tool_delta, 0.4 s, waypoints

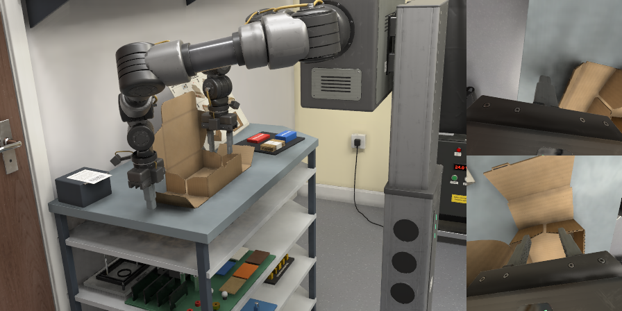R -70 553 1711, -1 100 0, 90 1 -44, 56. L -259 598 1383, 3 100 6, 44 -7 89, 0. Base. Camera 628, -2 32 95, 100 5 0

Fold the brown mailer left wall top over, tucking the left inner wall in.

R500501505499500500501 L503511509500500500501 B500500500
